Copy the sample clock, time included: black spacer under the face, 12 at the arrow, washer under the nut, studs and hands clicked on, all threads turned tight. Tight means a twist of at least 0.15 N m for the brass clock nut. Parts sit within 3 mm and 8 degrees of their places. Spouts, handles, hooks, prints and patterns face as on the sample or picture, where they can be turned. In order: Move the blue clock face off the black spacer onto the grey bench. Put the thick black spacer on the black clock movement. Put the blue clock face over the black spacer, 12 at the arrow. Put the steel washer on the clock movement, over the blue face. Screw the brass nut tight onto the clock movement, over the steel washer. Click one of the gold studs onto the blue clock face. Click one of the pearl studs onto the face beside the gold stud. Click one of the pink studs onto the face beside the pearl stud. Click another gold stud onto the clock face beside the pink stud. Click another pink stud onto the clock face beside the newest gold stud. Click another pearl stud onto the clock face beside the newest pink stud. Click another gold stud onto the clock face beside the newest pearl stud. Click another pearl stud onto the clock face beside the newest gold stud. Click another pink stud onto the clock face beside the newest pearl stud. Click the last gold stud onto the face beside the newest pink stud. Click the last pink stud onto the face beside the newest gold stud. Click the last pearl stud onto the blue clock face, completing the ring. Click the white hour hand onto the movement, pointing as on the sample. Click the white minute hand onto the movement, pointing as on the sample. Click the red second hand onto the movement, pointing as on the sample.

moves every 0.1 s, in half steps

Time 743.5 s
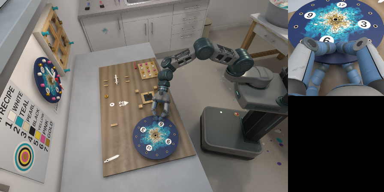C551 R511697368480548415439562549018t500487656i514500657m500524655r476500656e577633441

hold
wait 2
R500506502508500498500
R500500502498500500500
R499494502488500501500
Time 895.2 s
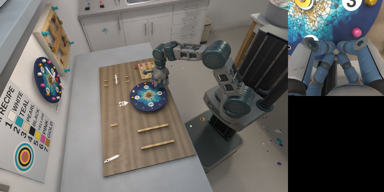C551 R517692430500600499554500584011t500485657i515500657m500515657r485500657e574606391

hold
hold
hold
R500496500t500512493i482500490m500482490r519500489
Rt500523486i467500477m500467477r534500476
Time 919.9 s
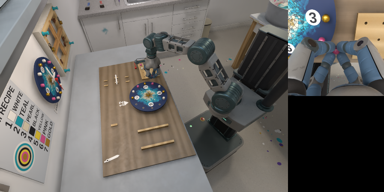C551 R505685447500600500554500584011t500485657i515500657m500515657r485500657e560608402

R520494395
R520496395
R518496397
R518496397
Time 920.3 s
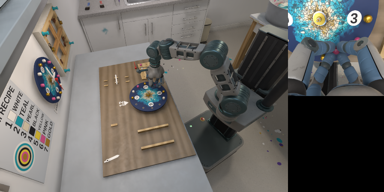C551 R509684425500600500554500584011t500485657i515500657m500515657r485500657e570604388

R520496395
R520496396
R520496401
R516496416
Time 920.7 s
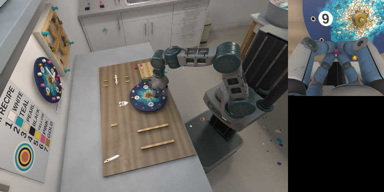C551 R513683401500600500554500584011t500485657i515500657m500515657r485500657e578600378

R511498437
R508498462
R503498482
hold
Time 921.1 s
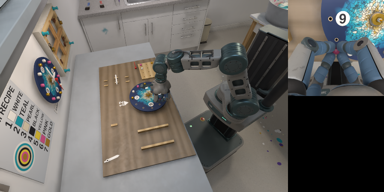C551 R515682394500600500554500584011t500485657i515500657m500515657r485500657e582599374

hold
hold
R499516502
R499530502
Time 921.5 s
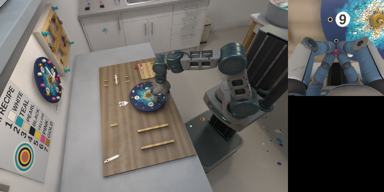C551 R515683394500600500554500584011t500485657i515500657m500515657r485500657e581599374

R499538502
R500536500e497516503
R500532500e499516502
R502524499e496508501
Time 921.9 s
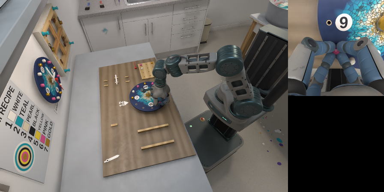C551 R515691394500600500554500584011t500485657i515500657m500515657r485500657e580602375

R500514500
hold
hold
hold
hold
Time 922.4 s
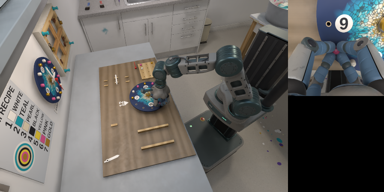C551 R514693394500600500554500584011t500485657i515500657m500515657r485500657e579602375

R500498500t500511494i482500489m500481488r518500489
R500496500t500522486i467500476m500466475r533500476
R501496502t500530478i456500461m500456460r544500461
R499500502m500457462r542500463
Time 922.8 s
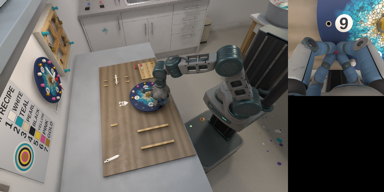C551 R515692394500600500554500584007t500487656i513500656m500513656r487500656e580602375

R497510503t500525483i462500469m500461468r538500469
R495520504t500521487i466500474m500466474r534500474
R495526505t500517490i471500479m500470479r529500479
R495534505t500515491i475500484m500475484r525500484
